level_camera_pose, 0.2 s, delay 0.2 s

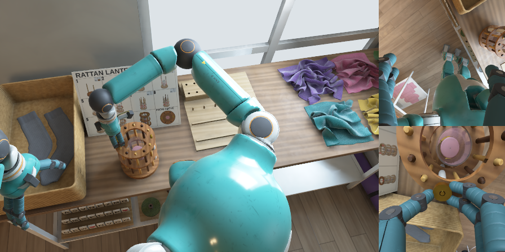R -234 939 513, 0 100 0, 49 0 -87, 19, tips 0 -19 145, 12 19 146, -12 14 146. L -317 666 219, 0 100 0, 39 -1 92, 126, tips 0 75 145, 12 -74 147, -12 -74 147. Base. Camera 1162, 3 85 52, 100 -4 0
R442735378500600500549500413019t500500500i500500500m500500500 L421667305500600500539499592126t500500500i500500500m500500500 B500500500

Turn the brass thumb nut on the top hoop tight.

R442735379500600500467500406004t500507498i500493498m500495499 L421666305
